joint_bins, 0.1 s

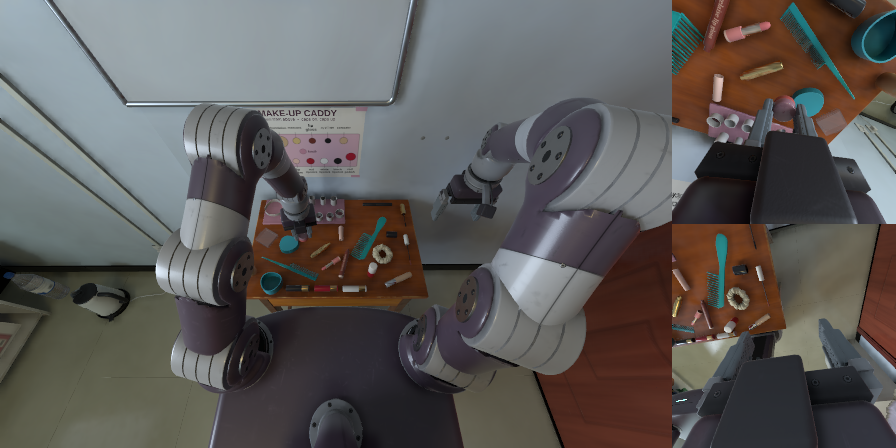R joints 21 5 19 106 0 50 -21, 376 -310 1027, 0 0 -100, 0 -100 0, 94. L joints -13 33 11 114 1 22 -155, 408 106 872, 1 -1 -100, -22 98 -1, 32. Torso joints 686. Base. Head 0 57. Camera 11 -1 1548, 54 0 -84, 0 -100 0

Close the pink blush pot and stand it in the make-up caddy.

128 128 128 128 128 128 128 255 137 136 125 116 127 135 134 60 128 128 128 128 128 128
